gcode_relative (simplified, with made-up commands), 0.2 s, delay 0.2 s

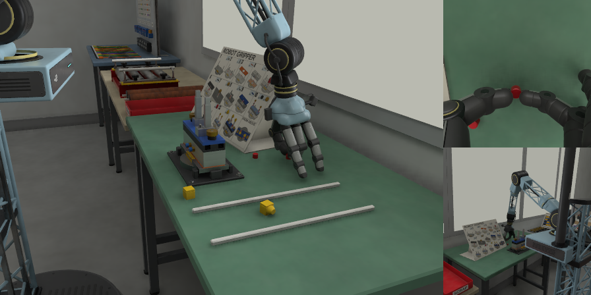R 765 -108 26, 13 3 -99, 22 -98 0, 8, tips 0 -18 159, 30 97 175, 0 13 161, -30 107 171. Base. Camera 371 -1009 423, 20 91 -36, 98 -21 1

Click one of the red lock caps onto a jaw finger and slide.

G91 G1 X-8.3 Y-0.6 Z23.3 A0.0 B0.0 C0.0 S0.0
